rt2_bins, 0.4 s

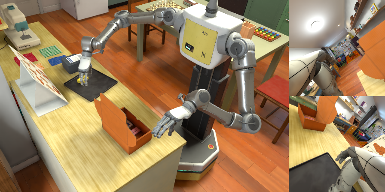R 610 -441 84, 0 1 -100, 83 56 0, 82, tips 11 2 134, 26 100 136, 7 100 135, -11 43 71. L 667 261 242, 62 -1 -79, -79 2 -62, 104, tips 9 10 133, 24 -110 136, 7 -112 135, -11 -113 131. Camera 1231 710 1096, -52 -53 -67, -74 68 4

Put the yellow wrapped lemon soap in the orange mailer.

0 117 63 117 127 128 96 53 128 128 128 128 128 128 128 128 128 128 128 128 128 128 128 128 128 128 0 128 128 128 128 128 128 128 128 128 128 128 128
